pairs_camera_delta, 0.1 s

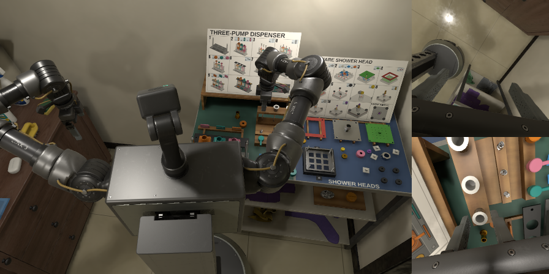R 275 -151 1420, 5 59 81, -16 80 -57, 38. L -493 -47 1170, 5 59 81, -17 -79 59, 110. Base. Camera 2057, -6 -59 -81

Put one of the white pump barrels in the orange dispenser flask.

R: position x=+0 y=+0 z=+0 grip=-15 | L: position x=+0 y=+0 z=+0 | base forward=+0 left=+0 turn_left=+0.0
